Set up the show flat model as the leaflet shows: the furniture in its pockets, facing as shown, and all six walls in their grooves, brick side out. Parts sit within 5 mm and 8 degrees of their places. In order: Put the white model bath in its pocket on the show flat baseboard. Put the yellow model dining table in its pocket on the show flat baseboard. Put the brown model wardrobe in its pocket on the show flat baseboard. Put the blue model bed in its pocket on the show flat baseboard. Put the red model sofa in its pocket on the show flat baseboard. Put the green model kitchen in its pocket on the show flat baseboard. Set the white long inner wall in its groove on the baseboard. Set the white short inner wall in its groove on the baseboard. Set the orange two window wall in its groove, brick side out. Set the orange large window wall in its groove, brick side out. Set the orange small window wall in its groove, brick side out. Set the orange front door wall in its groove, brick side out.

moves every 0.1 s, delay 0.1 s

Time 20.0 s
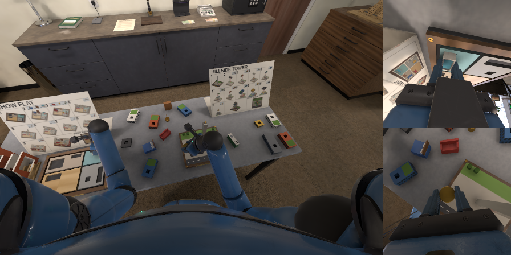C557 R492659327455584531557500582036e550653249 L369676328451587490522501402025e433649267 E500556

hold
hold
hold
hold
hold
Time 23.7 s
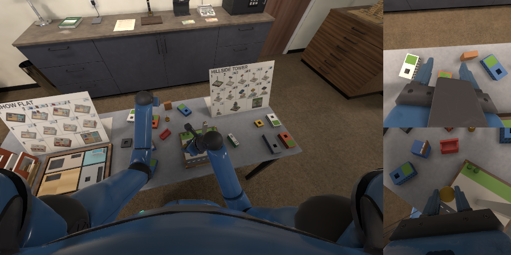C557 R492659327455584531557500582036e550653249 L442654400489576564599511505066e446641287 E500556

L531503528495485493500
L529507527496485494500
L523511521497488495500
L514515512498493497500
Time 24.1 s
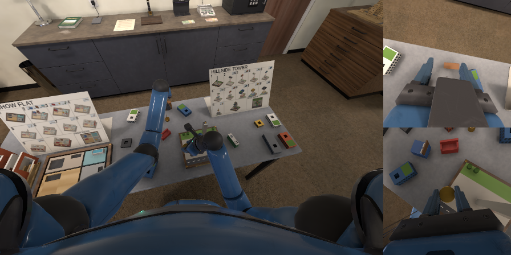C557 R492659327455584531557500582036e550653248 L456656412483582555596501527066e453630302 E500556

L506513505499497499500
hold
hold
hold
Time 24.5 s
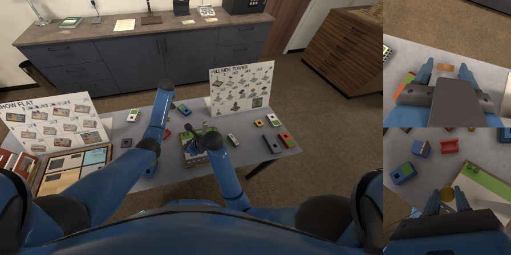C557 R492659327455584531557500582036e550653248 L458661415482583553595501532066e456626306 E500556

hold
L500507500
L500515500
L500518499
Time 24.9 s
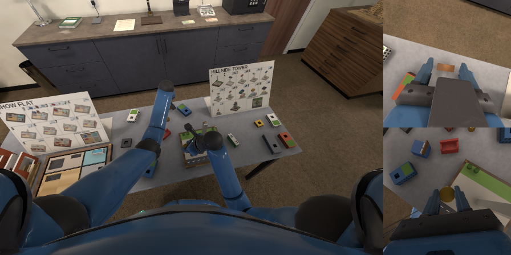C557 R492659327455584531557500582036e550653248 L458663415482583553595500532066e456627306 E500556

L500517499
L500515499
L500510500
L500505500
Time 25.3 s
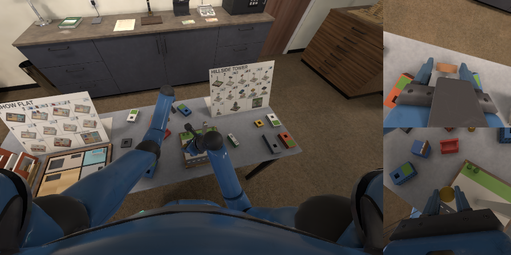C557 R492659327455584531557500582036e550653248 L458670415482583553595501532066e455628305 E500556

hold
hold
L500500499500500499460
L500500499500500500460
L500499500500500500460
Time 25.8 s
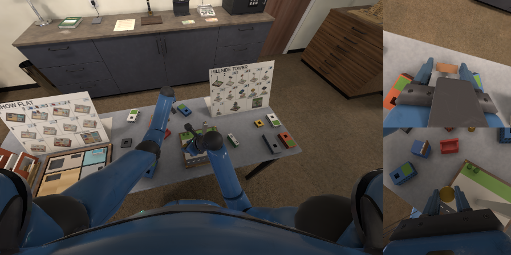C557 R492659327455584531557500582036e550653248 L458671414483583553595500532066e455628305 E500556

hold
L500500500500500500460
L500500500500500500490
L500500500500500500490
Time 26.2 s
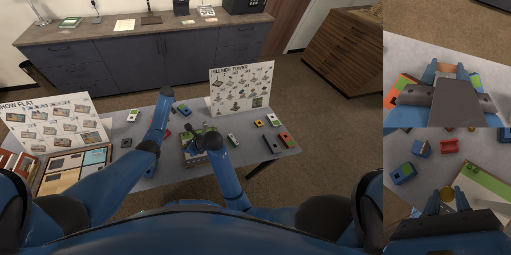C557 R492659327455584531557500582036e550653249 L458671415482583553595500532049e455628305 E500556

L500500500500500500490
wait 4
L499489499
L498476498
L494464495
L488459489
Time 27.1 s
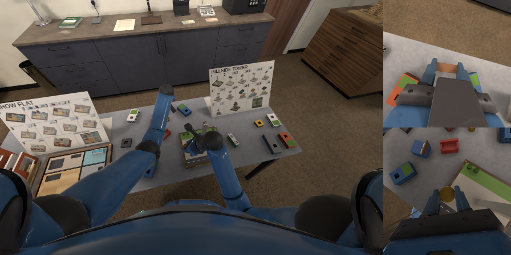C557 R492659327455584531557500582036e550652248 L458666414483583553595500532049e455628305 E500556

L478465480
L469476473
L465489469
L465499469
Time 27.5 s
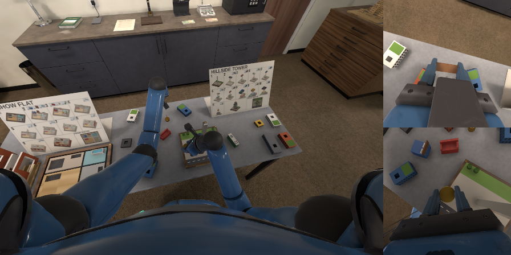C557 R492659327455584531557500582036e550653248 L447650404483583553595500531049e449634299 E500556

L472505475
L480506482
L490503491
L497501497
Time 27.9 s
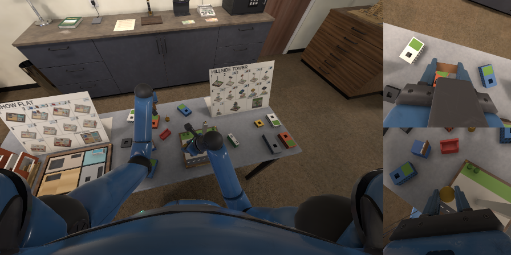C557 R492659327455584531557500582036e550653249 L437652395483583553595500531049e446638293 E500556

hold
hold
hold
B495504505
B487511514
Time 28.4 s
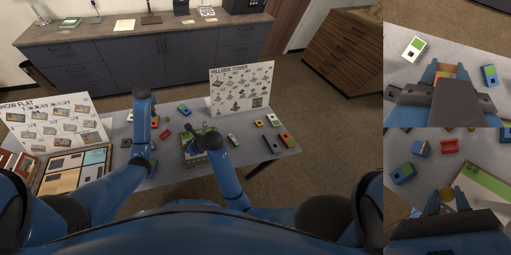C557 R492659327455584531557500582036e549652248 L436652394482583553595500532049e445639291 E500556

B478519524
B471525531
L496498497501500499500 B466529536
B464530539
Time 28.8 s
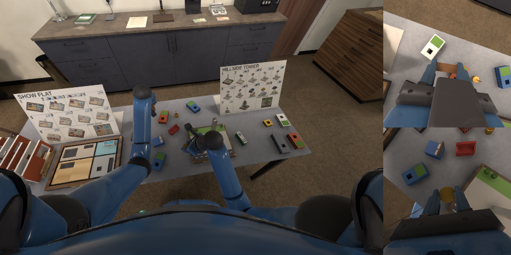C557 R491659326455584531557501582036e549652248 L436652394482583552595500532049e445638291 E500556

B465529539
B468526535
B473522529
B480517522
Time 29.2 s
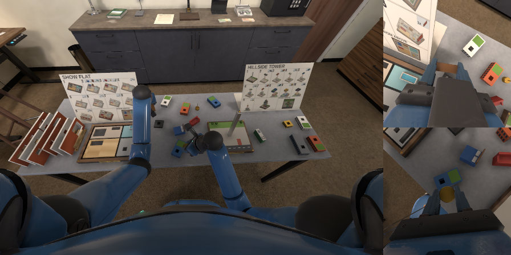C557 R492659327455584531557500582036e550653249 L436652395483583553595499532049e446639292 E500556

B490509512
hold
hold
hold
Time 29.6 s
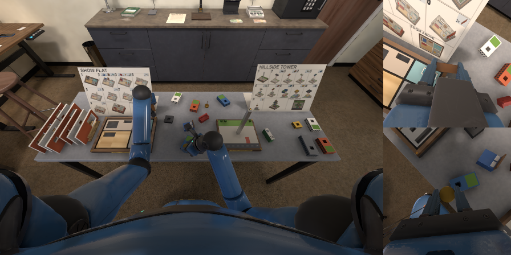C557 R492659327455584531557500582036e550653249 L436652395483583553595499532049e446639292 E500556

hold
hold
L489499496500502500500
L481501494500505500500
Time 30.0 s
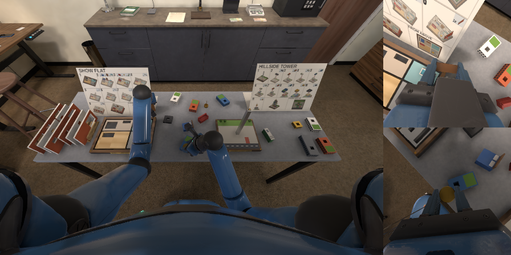C557 R492659327455584531557500582036e550653249 L436652395482583553595500532049e445639292 E500556

L471502491500507500500
L463502488500508500500
L458502486500509500500
L457502486500510500500
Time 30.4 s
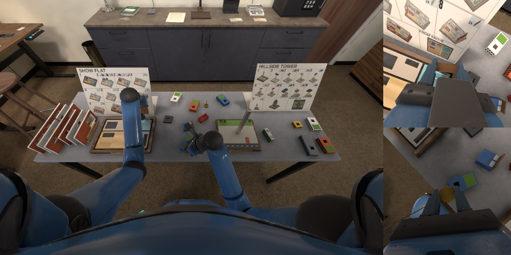C557 R492659327455584531557500582036e550652248 L423653391488583554597500522049e439640288 E500556

L458504486500510500500
L460506487500509500500
L463509488500508500500
L468512489500507500500
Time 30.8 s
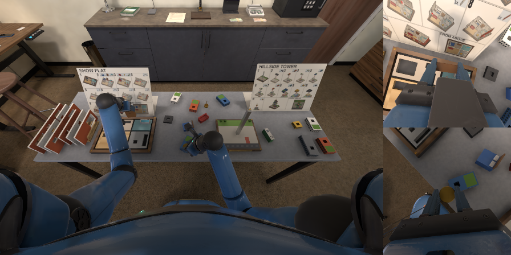C557 R492659327455584531557500582036e550653248 L403655384497583555600499506049e429641284 E500556

L480515493500505500500
L492515497
L499510499
L501505500
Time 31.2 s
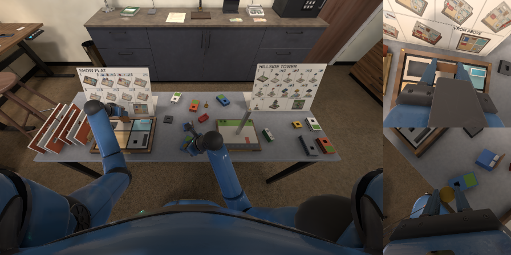C557 R492659327455584531557500582036e550653249 L396661382501583555600499500049e427642282 E500556

hold
hold
hold
hold
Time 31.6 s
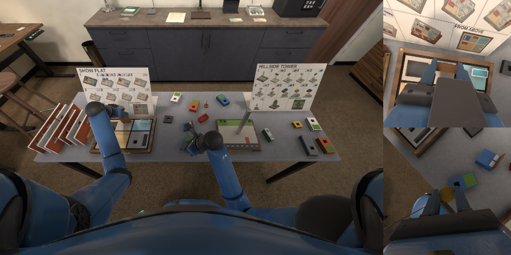C557 R492659327455584531557500582036e550653248 L396663382501583555600499500049e427642282 E500556

hold
L501499500
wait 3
L500500501
L501501502
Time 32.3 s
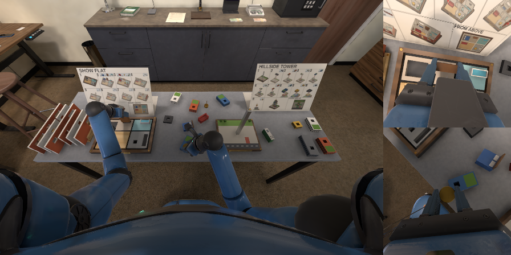C557 R492659327455584531557500582036e550653248 L396663382501583555600499500049e427642282 E500556

L501502502500500501500
L500503500
L500503499
L500503499
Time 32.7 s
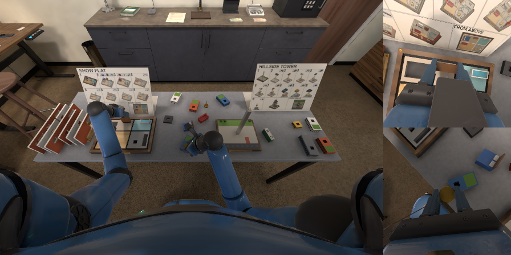C557 R492659327455584531557500582036e550653248 L396664383500583555600500500049e427642282 E500556

L500505500
L500506500
L500506500
L500507500
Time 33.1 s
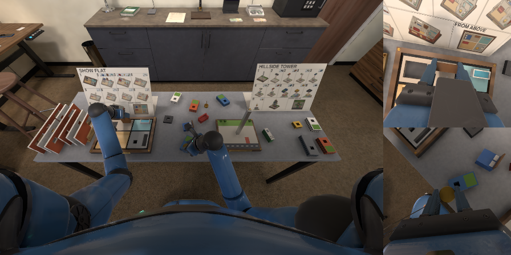C557 R492659327455584531557500582036e550653248 L396666383500583555600500500049e428643281 E500556

hold
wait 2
L500500500500500500511
hold
hold
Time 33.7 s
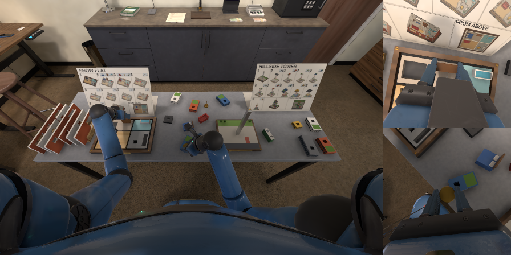C557 R492659327455584531557500582036e550653248 L396668383500583555600500500049e428643281 E500556

hold
hold
hold
L500493499
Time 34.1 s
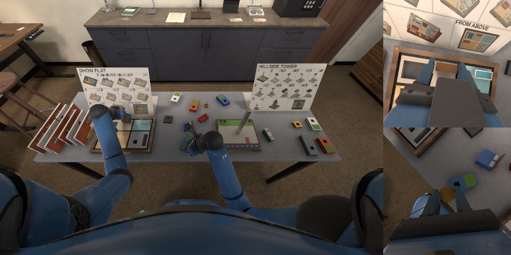C557 R492659327455584531557500582036e550653248 L396668383500583555600500500060e428643281 E500556

L500483499
L503471500499501500500
L508460500499503500500
L517458499498507501500
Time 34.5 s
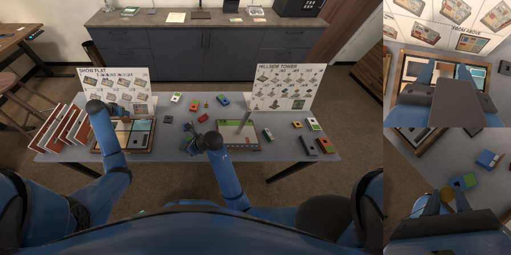C557 R492659327455584531557500582036e550653249 L397658382500584555600500499060e427642283 E500556

L529464497496511502500
L538474497495514502508
L543486496495517501500
L544497496496518501500
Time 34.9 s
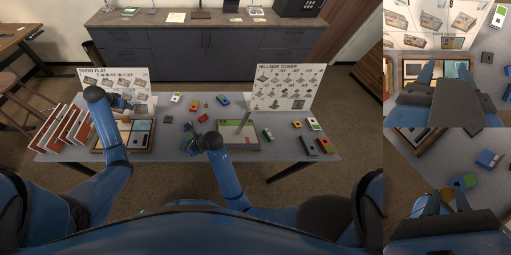C557 R492659327455584531557500582036e550653249 L413644381509587549597502478060e429638290 E500556

L544505496496517501500
L544508495496517501500
L545509495497518500500
L545509496498518499500
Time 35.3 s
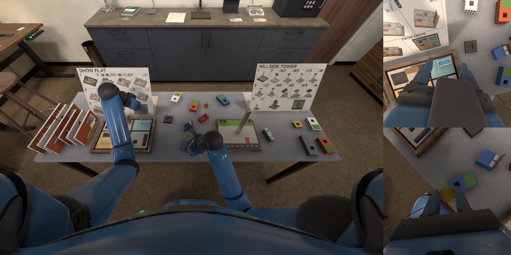C557 R492659327455584531557500582036e550653248 L430647379518589541590502456068e433639291 E500556

L544509496498518499500
L544509495499517499500
L544509495499517499500
L544509496500518498500
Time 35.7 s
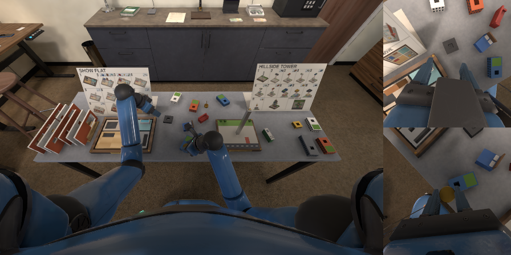C557 R492659327455584531557500582036e550653248 L450651377529590533575500434068e439639290 E500556

L544509496500518498500
L543509495500517498500
L543509496501517497500
L543509496502517496500
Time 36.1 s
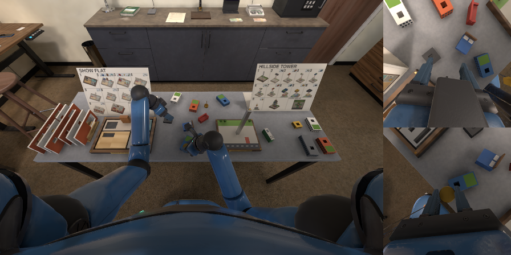C557 R492659327455584531557500582036e550653248 L469655375539589523554498416068e445639291 E500556

L542510496502516496500
L541512496502516496500
L539514496503515496500
L531516497503512496500
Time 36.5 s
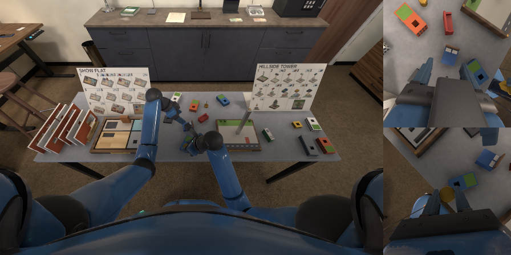C557 R492659327455584531557500582036e550653249 L488660374549586515531499405068e450639291 E500556

L520518497501508497500
L509514499501504499500
L503506499
hold
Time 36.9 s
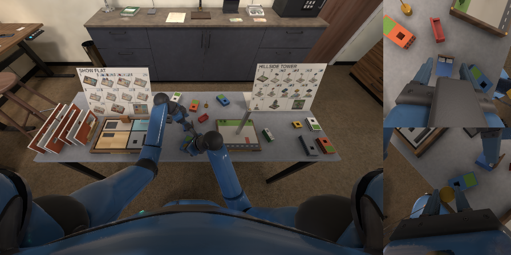C557 R492659327455584531557500582036e550653248 L495667373553584511521500402068e452639290 E500556

hold
hold
L500508501
L500517502
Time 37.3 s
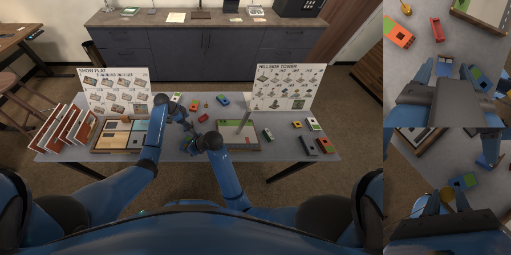C557 R492659327455584531557500582036e550653249 L495667373553584512521500402068e452639290 E500556

L499521501
L499521500
L500518500500499500500
L500513500
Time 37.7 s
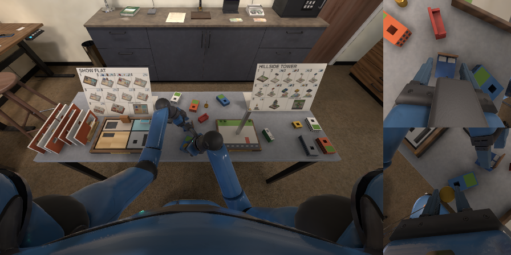C557 R492659327455584531557500582036e550653248 L495677373553584511521500402068e452640288 E500556

L500506500
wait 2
L500500500500500500460
L500500500500500500460
L500499500500500500460
hold
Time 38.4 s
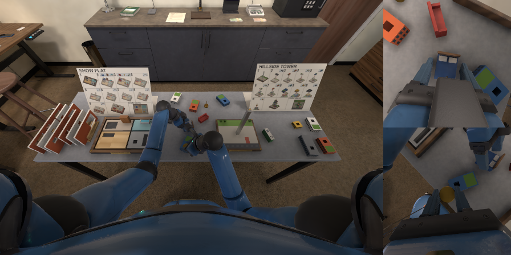C557 R492659327455584531557500582036e550653248 L495679373553584512522500402068e452641288 E500556

hold
L500500500500500500460
L500500500500500500490
L500500500500500500490
L500500500500500500490
hold
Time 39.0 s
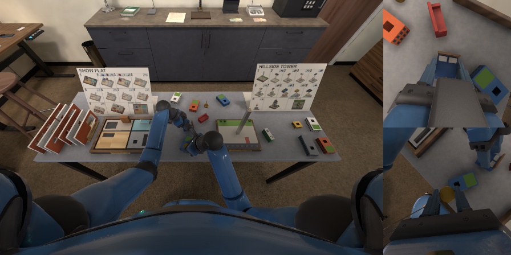C557 R492659327455584531557500582036e550653249 L495679373553584512522500402051e452641288 E500556

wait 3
L499488499
L498474499500499500500
L494461497500495500500
L488455493500491500500
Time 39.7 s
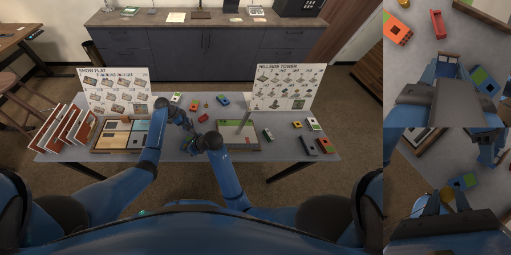C557 R492659327455584531557500582036e550652248 L494671373552584513523500403051e452640288 E500556

L480460489500487500500
L475470487499483500500
L473481486499482500500
L473490486500481500500
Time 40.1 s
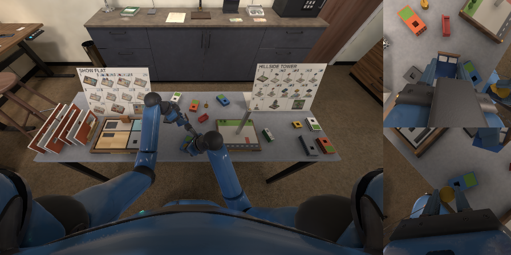C557 R492659327455584531557500582036e550653249 L485655368548584524544500410051e450643285 E500556

L473495486500481500500
L473498486500481500500
L473500487500481500500
L473500489500482500500
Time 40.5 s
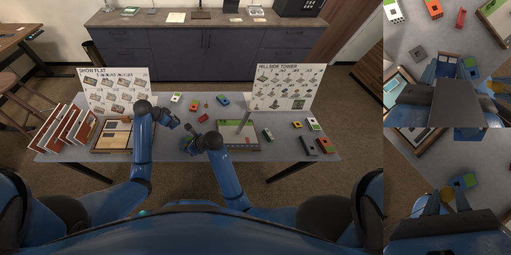C557 R492659327455584531557500582036e550653248 L473654362539584537568500427051e447647275 E500556

L472500490499482500500
L472500491499481500500
L472500493500481500500
L472500494500481500500
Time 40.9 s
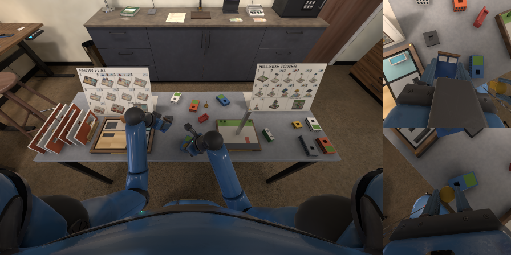C557 R492659327455584531557500582036e550653248 L461654358528584546586500449051e445650266 E500556

L472500495500481501500
L472500495500482501500
L472500496500482500500
L472500497500481500500
